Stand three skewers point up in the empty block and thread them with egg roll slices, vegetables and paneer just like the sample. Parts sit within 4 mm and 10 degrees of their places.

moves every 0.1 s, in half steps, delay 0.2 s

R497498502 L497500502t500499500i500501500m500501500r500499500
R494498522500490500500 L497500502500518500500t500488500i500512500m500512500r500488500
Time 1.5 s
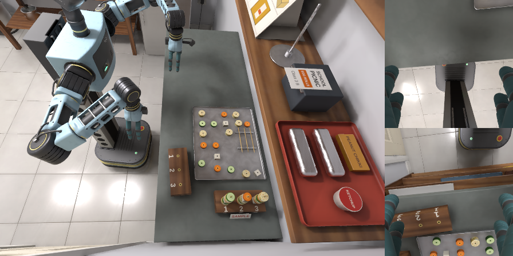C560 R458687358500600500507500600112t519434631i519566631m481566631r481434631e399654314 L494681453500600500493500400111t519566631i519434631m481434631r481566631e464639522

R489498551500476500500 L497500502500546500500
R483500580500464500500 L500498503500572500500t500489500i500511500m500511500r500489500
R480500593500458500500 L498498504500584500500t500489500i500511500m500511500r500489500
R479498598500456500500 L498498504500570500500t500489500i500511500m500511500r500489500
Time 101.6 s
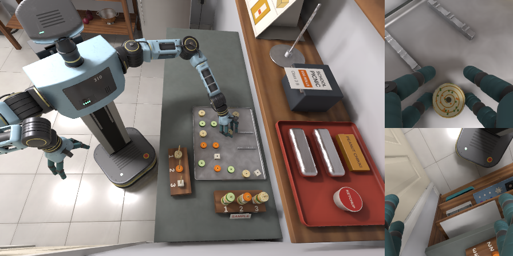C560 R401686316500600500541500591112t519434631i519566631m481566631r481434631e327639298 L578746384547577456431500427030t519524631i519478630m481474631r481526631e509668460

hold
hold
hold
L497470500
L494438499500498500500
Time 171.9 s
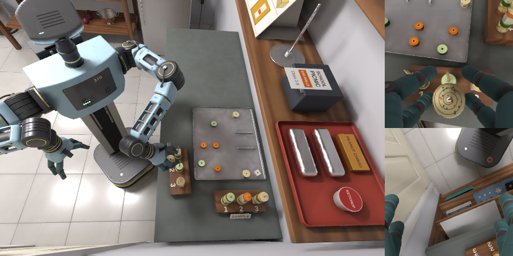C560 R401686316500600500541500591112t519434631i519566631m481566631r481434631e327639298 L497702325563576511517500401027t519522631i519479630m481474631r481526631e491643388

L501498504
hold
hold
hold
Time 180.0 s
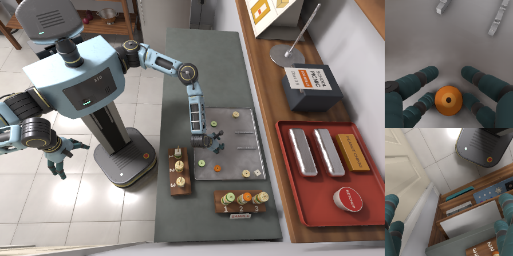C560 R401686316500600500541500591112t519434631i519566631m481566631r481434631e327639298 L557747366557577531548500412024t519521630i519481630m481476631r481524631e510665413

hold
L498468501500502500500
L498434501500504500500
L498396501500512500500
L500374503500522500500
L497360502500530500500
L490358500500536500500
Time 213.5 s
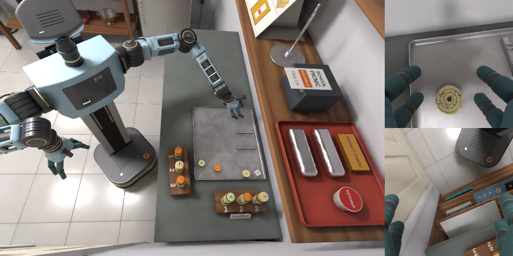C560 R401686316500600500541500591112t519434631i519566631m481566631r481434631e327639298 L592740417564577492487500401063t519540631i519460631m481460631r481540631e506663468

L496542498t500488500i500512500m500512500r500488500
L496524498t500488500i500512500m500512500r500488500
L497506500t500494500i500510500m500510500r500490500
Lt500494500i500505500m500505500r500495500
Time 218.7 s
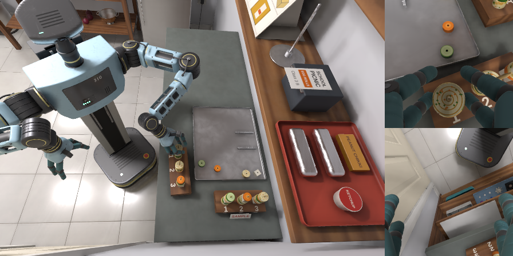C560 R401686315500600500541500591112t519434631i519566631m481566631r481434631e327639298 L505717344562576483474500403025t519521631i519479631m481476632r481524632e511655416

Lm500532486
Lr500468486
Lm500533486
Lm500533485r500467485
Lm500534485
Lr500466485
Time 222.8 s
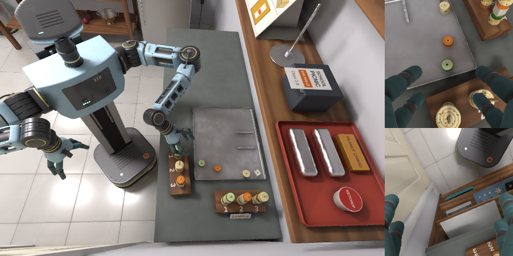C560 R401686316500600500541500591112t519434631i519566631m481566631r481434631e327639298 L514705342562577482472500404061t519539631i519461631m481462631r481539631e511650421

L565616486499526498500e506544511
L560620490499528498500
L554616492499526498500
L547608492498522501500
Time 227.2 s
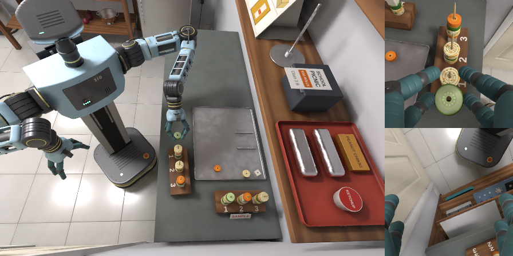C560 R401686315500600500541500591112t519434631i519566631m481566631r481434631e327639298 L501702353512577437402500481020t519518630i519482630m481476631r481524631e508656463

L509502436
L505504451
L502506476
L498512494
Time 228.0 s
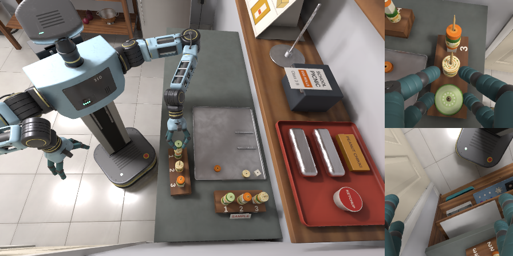C560 R401686316500600500541500591112t519434631i519566631m481566631r481434631e327639298 L503705343512577437402500481020t519518630i519482630m481476631r481524631e511652452

L502536499
L498528501
hold
hold
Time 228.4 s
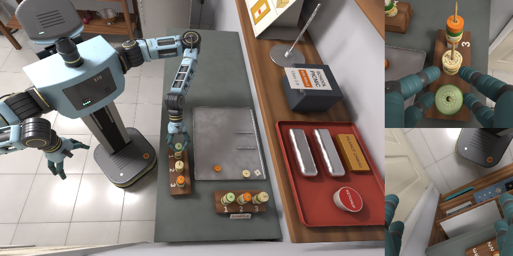C560 R401686315500600500541500591112t519434631i519566631m481566631r481434631e327639298 L503712343512577437402500481020t519518630i519482630m481476631r481524631e512654451

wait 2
Lt500501500i500499500m500505499r500495499
Lt500507501i500493501m500499500r500501500
Lt500513501i500486501m500493500r500507500
L498500501t500514501i500485501m500491500r500509500
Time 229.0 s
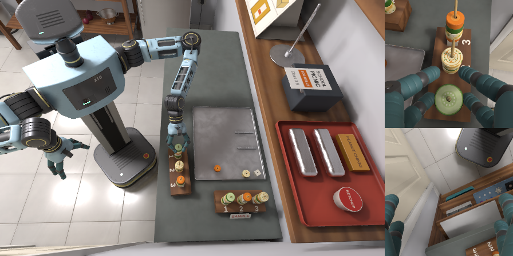C560 R401686316500600500541500591112t519434631i519566631m481566631r481434631e327639298 L503714343512577437402500481020t519518630i519482630m481476631r481524631e512655450

Lm500491500r500509500
Lm500495500r500505500
hold
hold
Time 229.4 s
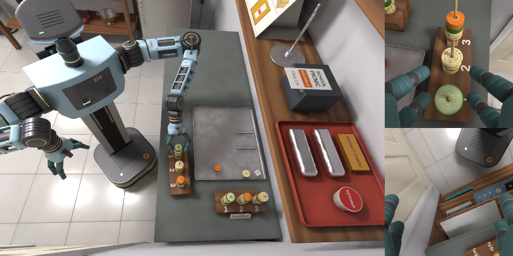C560 R401686316500600500541500591112t519434631i519566631m481566631r481434631e327639298 L503714343512577437402500481047t519532631i519469631m481468631r481532631e512655450

L500494503
L500486503
L502466493
L509438478
L534432469500498500500
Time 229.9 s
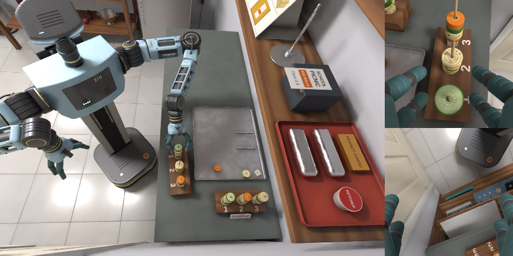C560 R401686316500600500541500591112t519434631i519566631m481566631r481434631e327639298 L503713343512577437402500481051t519534631i519466631m481466631r481534631e512655451

L574450469499492498500e501478482
L606484478497486500500
L626510487497478500500
L634528494500474500500
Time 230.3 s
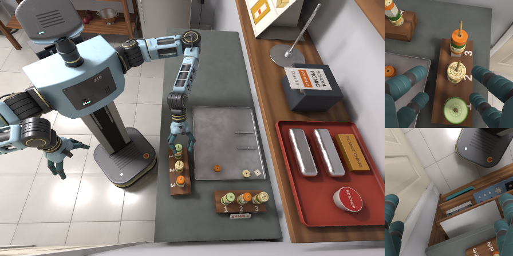C560 R401686316500600500541500591112t519434631i519566631m481566631r481434631e327639298 L508704338513577437402500480051t519534631i519466631m481466631r481534631e512652448

L635534496500472500500
L632538495500470500500
L632540495499468498500
L630542497500468497500
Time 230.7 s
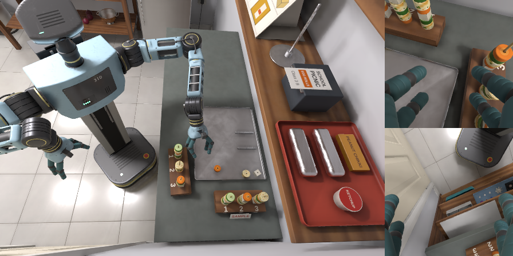C560 R401686316500600500541500591112t519434631i519566631m481566631r481434631e327639298 L530707336520577439406499467051t519534631i519466631m481466631r481534631e513653445

L630542497500468497500e504516442
L630542497500468497500e501514434
L632540495499470498500
L625540496500472497500
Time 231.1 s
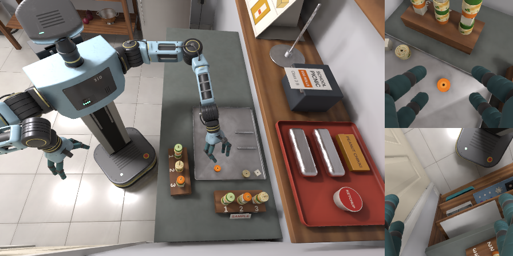C560 R401686316500600500541500591112t519434631i519566631m481566631r481434631e327639298 L553714335531577444413499451051t519534631i519466631m481466631r481534631e513656438

L615534496500478497500
L587528499500484497500
hold
L520508503
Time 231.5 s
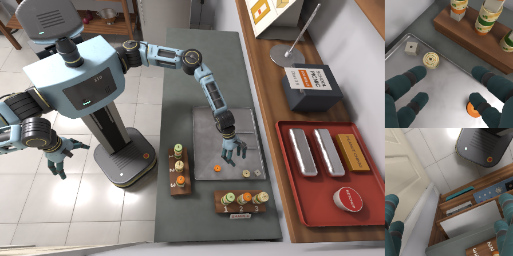C560 R401686316500600500541500591112t519434631i519566631m481566631r481434631e327639298 L574721334539577450421499438051t519534631i519466631m481466631r481534631e513660425

hold
L500500503499498498500
hold
hold
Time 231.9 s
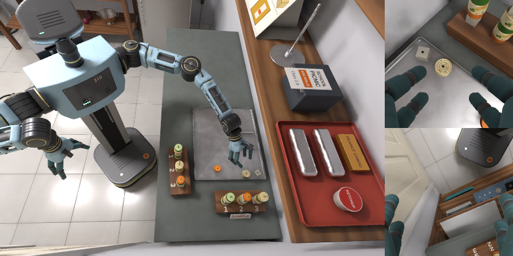C560 R401686316500600500541500591112t519434631i519566631m481566631r481434631e327639298 L581723334541577451424500435051t519534631i519466631m481466631r481534631e512663420

hold
hold
L498498507 B500500499
L498498514500498500500 B501500497
L500498523 B502500494
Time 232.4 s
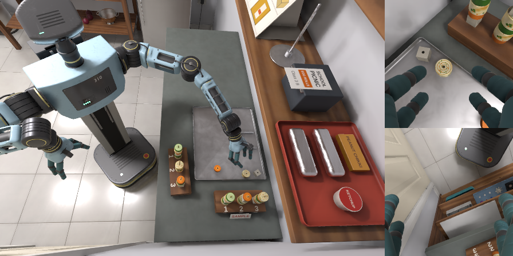C560 R401686316500600500541500591112t519434631i519566631m481566631r481434631e327639298 L581723334542577451424500435051t519534631i519466631m481466631r481534631e512663420

L504498532500496500500 B503499492
L506500541500496500500 B504499490
L506498548500494500500 B505499488
L508498557500492500500 B505499486
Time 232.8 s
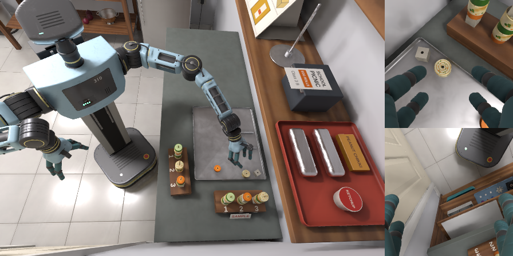C560 R400686315500600500542500591112t519434631i519566631m481566631r481434631e326639298 L581723334542577451424500435051t519534631i519466631m481466631r481534631e513662420

L509498566500492500500 B506499484
L510498573500492500500 B507499482
L510498580500490500500 B507499480
L513500583500490500500 B507498479
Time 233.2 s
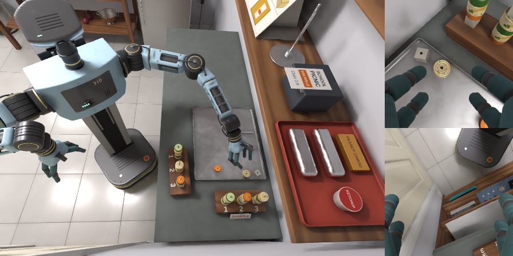C560 R397686312500600500546500589112t519434631i519566631m481566631r481434631e323639299 L581723333542576451424500435051t519534631i519466631m481466631r481534631e516661422

L512498589500490500500 B508498478
L513498593500490500500 B509498478
L514498595500488500500 B509498477
L515500599501488502500 B509498476
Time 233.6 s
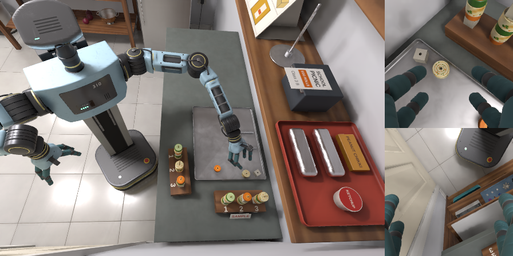C560 R393686309500600500552500586112t519434631i519566631m481566631r481434631e318639301 L581723332542576451424500435051t519534631i519466631m481466631r481534631e519660423

L514498602501488502500 B509499475
L514498602500488500500 B509499475
L516498601500488500500 B509498476
L515500599500488500500 B509498476
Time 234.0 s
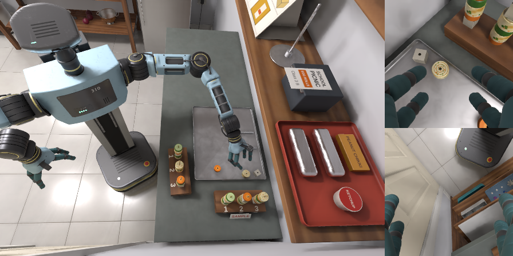C560 R388686306500600501558500582112t519434631i519566631m481566631r481434631e313639303 L581723332541577451424500436051t519534631i519466631m481466631r481534631e522660424

L515498596500488500500 B508498477
L513500593500488500500 B508498477
L513498590500488500500 B508498478
L512498586501490502500 B508499479
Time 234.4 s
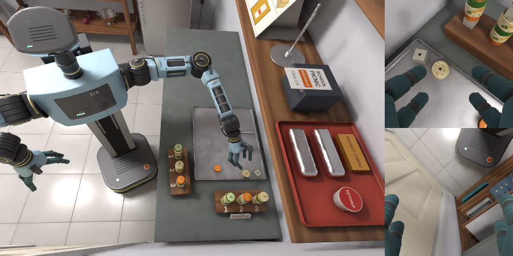C560 R382686303500600501564500577112t519434631i519566631m481566631r481434631e306639306 L581723332542576450424500435051t519534631i519466631m481466631r481534631e523662425

L512500579501490502500 B507499481
L513500573500492500500 B506499483
L511498567502492499500 B506499485
L507498560502494499500 B505499487
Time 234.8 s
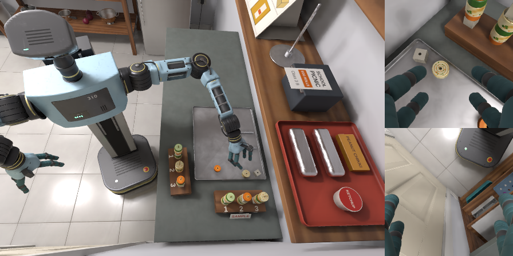C560 R378686301500600500568500573112t519434631i519566631m481566631r481434631e303639308 L581723332541577451424499435051t519534631i519466631m481466631r481534631e522663425

L506498551500494500500e483512533 B504499488
L504500542500494500500 B503499490
L503498533 B503499492
L503498523 B502500495
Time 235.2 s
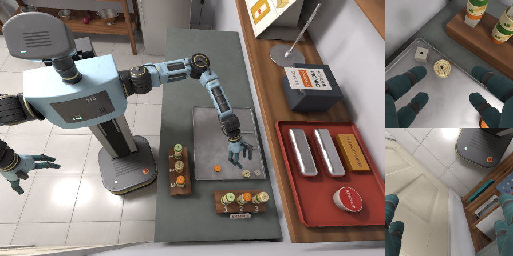C560 R375686300500600501571500571112t519434631i519566631m481566631r481434631e300639309 L581723333542576451424500435051t519534631i519466631m481466631r481534631e521664425

L501498514500498500500
L500498507
hold
hold
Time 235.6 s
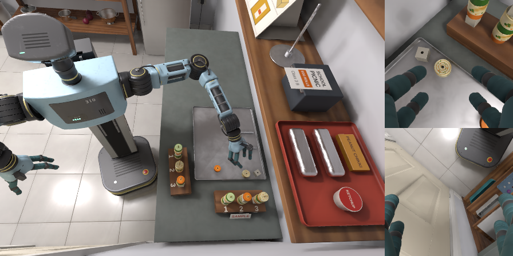C560 R374686299500600500571500570112t519434631i519566631m481566631r481434631e299639310 L581723334542576451424500435051t519534631i519466631m481466631r481534631e520665426

hold
hold
L524502492
L552508483
L581522471
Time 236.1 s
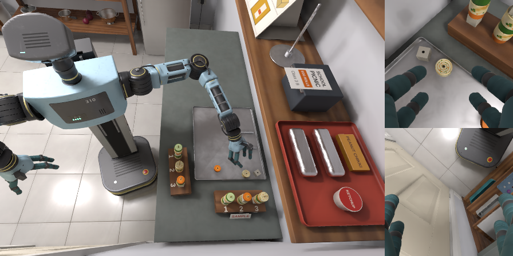C560 R374686299500600500571500570112t519434631i519566631m481566631r481434631e299639310 L581723334542576451424500435051t519534631i519466631m481466631r481534631e520665426

L595538466500500500500
L599552465
L595560466
L584562472
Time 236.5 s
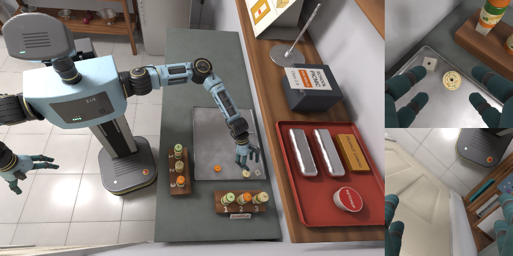C560 R374686300500600500571500570112t519434631i519566631m481566631r481434631e299639310 L592727330541577451424499435051t519534631i519466631m481466631r481534631e524663415

L567558476
L542540486
hold
hold
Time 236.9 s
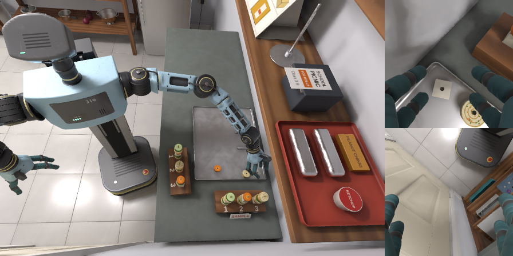C560 R374686299500600500571500570112t519434631i519566631m481566631r481434631e299639310 L607737325541577451424499435051t519534631i519466631m481466631r481534631e527666395

L500500503
L498498501
hold
hold
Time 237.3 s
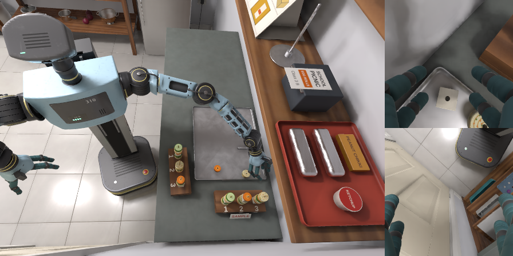C560 R374686300500600500571500570112t519434631i519566631m481566631r481434631e299639310 L610740324542577451424500435051t519534631i519466631m481466631r481534631e527670390

L497522500500504500500t500488500i500512500m500512500r500488500
L498542501500508500500
L498542501t500488500i500512500m500512500r500487500
L498526501t500492500i500509500m500509500r500491500
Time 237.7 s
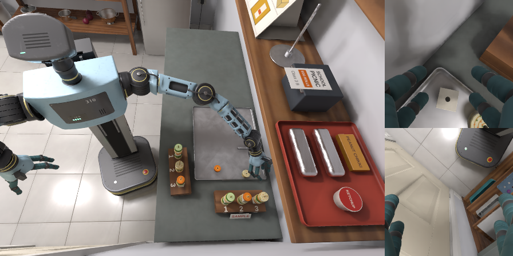C560 R374686299500600500571500570112t519434631i519566631m481566631r481434631e299639310 L610741324542577451424500435047t519532631i519468631m481468631r481532632e527670389

Lt500496499i500506499m500506499r500493498
Lt500497499i500505499m500505499r500494498
Lm500504498r500495498
hold
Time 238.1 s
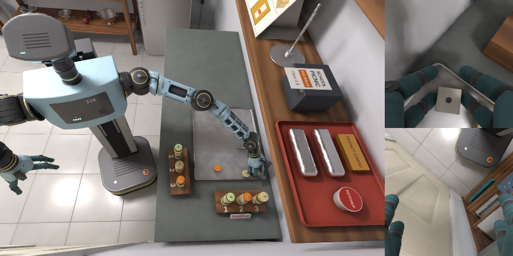C560 R374686299500600500571500570112t519434631i519566631m481566631r481434631e299639310 L610747324540577450422500437022t519519631i519481631m481479632r481521632e525675385

hold
hold
L496496501
hold
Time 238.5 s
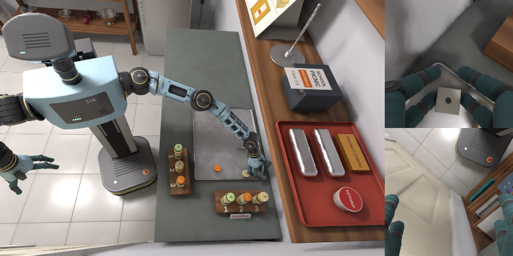C560 R374686299500600500571500570112t519434631i519566631m481566631r481434631e299639310 L610747324540577450422500437018t519518630i519483630m481479631r481520631e525675385

L496496501
hold
hold
hold
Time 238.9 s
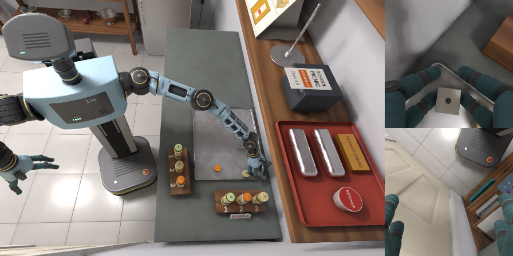C560 R374686300500600500571500570112t519434631i519566631m481566631r481434631e299639310 L610746324540577450422500437018t519518630i519483630m481479631r481520631e525675385

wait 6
L497464500
L497432500500498500500
L497394502500490500500
L496374505500482500500
L492362503499476498500
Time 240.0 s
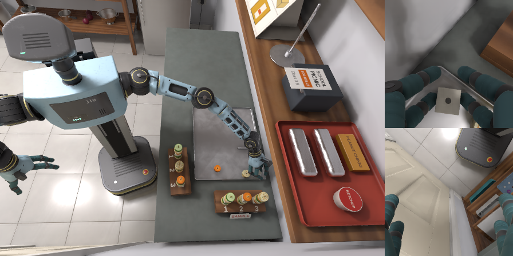C560 R374686299500600500571500570112t519434631i519566631m481566631r481434631e299639310 L610742323540577450422500437018t519518630i519483630m481479631r481520631e526672388

L482360503500472500500
L457372503500470500500
L430388503500468500500
L400414500500466500500
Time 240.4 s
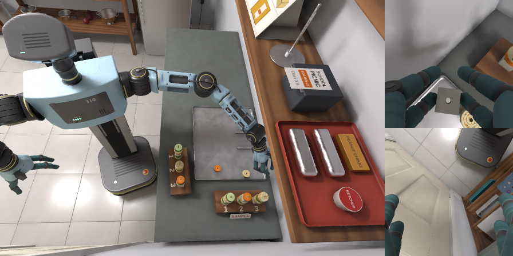C560 R374686300500600500571500570112t519434631i519566631m481566631r481434631e299639310 L609721324546577455430500429018t519517630i519483630m481479631r481520631e527661398

L378438502500464500500
L364460500502464499500
L360474501500464497500
L357486500500464500500
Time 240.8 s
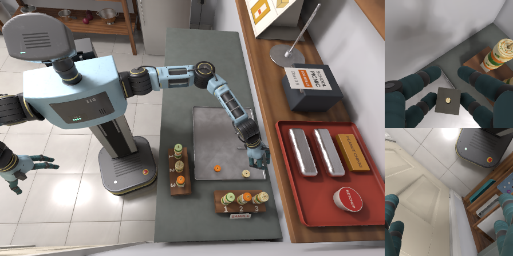C560 R374686300500600500571500570112t519434631i519566631m481566631r481434631e299639310 L595705324553577465445500416018t519517630i519483630m481479631r481520631e526660409

L356492501500462500500
L354498503501462502500
L353500501501462502500e506476458
L354500500502464503500e508464444
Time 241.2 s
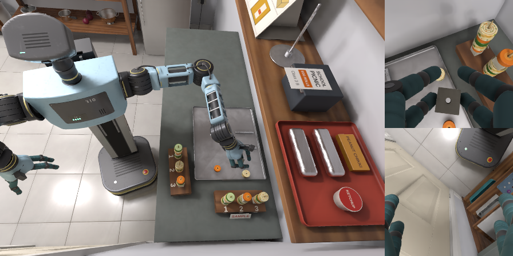C560 R374686299500600500571500570112t519434631i519566631m481566631r481434631e299639310 L572702324561576476464500407018t519517630i519483630m481479631r481520631e525661413

L356500501502464503500e508460428
L357500503504464502500e506458415
L355502504504466502500e500454404
L354502503502466503500
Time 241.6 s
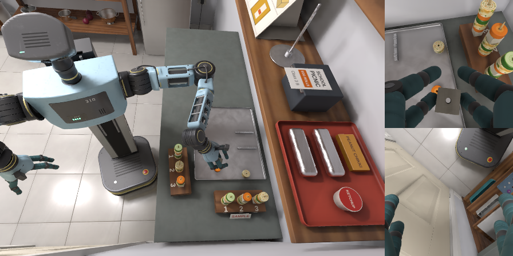C560 R374686299500600500571500570112t519434631i519566631m481566631r481434631e299639310 L548701324564576489485499401018t519517630i519484630m481479631r481520631e527656405

L354502503502468503500
L353502501502470503500e473454378
L356502501504472502500e459440376
L366504501504474502500e445432381
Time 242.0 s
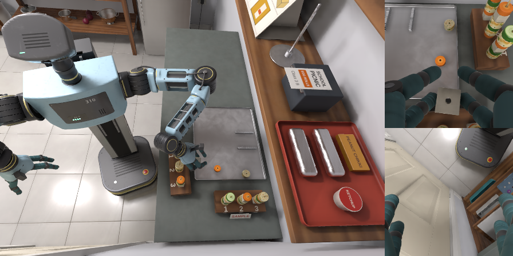C560 R374686299500600500571500570112t519434631i519566631m481566631r481434631e299639310 L524701324565576502504499400018t519517630i519484630m481479631r481520631e526649389

L384502505504478502500e442436401
L421502505502486503500e456456435
hold
hold
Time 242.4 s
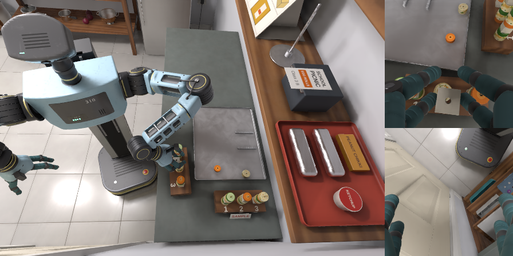C560 R374686299500600500571500570112t519434631i519566631m481566631r481434631e299639310 L502701324564576512519499402018t519517630i519484630m481479631r481520631e519639370

hold
hold
hold
hold
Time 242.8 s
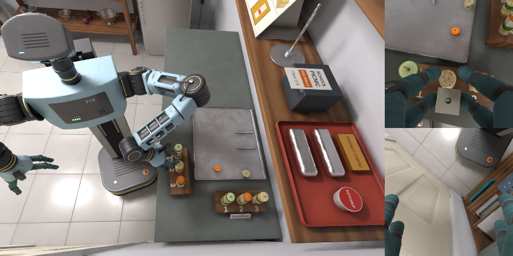C560 R374686299500600500571500570112t519434631i519566631m481566631r481434631e299639310 L497702325563576514522500402018t519517630i519484630m481479631r481520631e516636366

hold
L500500503
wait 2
L500500503
hold
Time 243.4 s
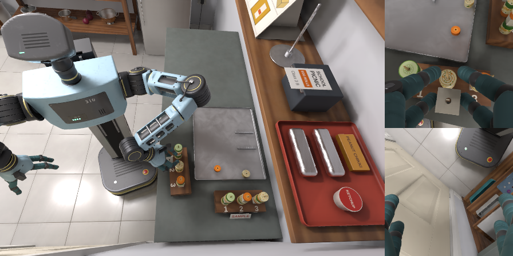C560 R374686299500600500571500570112t519434631i519566631m481566631r481434631e299639310 L496702325563577514522500402018t519517630i519484630m481479631r481520631e516636366

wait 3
L532500513500498500500
L564502522
L571502524
L553502520
L527506512
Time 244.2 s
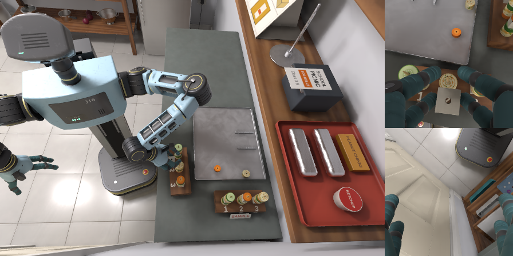C560 R374687299500600501571500570112t519434631i519566631m481566631r481434631e299639310 L501702326562577515523500403018t519517630i519484630m481479631r481520631e518637370

L509512506
L500524500
L497538500
L499564498
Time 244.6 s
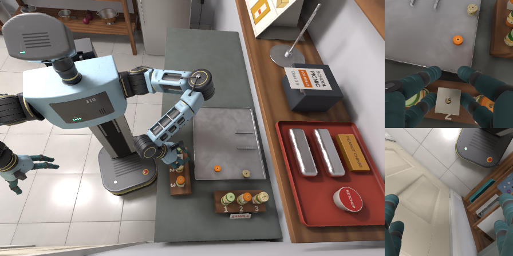C560 R374686300500600500571500570112t519434631i519566631m481566631r481434631e299639310 L508703328562577515523500403018t519517630i519484630m481479631r481520631e521639376

L502584499e497526470
L503576500e495520474
L500552500e494512479
L498524501e498508491
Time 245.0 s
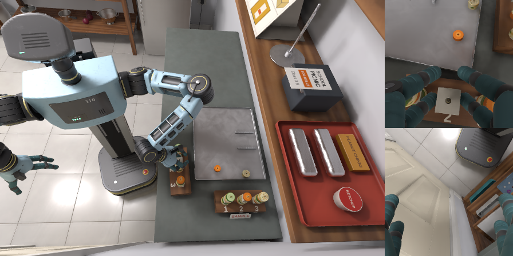C560 R374686299500600500571500570112t519434631i519566631m481566631r481434631e299639310 L507713328563576515523501403018t519517630i519484630m481479631r481520631e521642372

hold
hold
hold
hold
